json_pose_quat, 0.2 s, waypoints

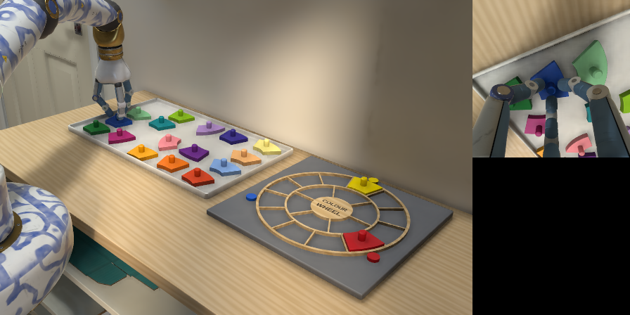R 600 375 36, 5 2 -100, 64 -77 2, 22, tips 0 -19 146, 16 10 146, -16 10 146. Base. Camera -145 -703 543, 67 59 -44, 67 -74 3
{"arm": {"position": [0.600, 0.375, 0.036], "rotation": [0.000, -0.941, -0.338, -0.024], "gripper": 0.022, "thumb": [0.000, -0.019, 0.146], "index": [0.016, 0.010, 0.146], "middle": [-0.016, 0.010, 0.146]}, "base": [0.000, 0.000, 0.000]}

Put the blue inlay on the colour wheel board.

{"arm": {"position": [0.599, 0.376, 0.032], "gripper": 0.013, "thumb": [0.000, -0.015, 0.146], "index": [0.013, 0.008, 0.146], "middle": [-0.013, 0.008, 0.146]}, "base": [0.000, 0.001, 0.000]}
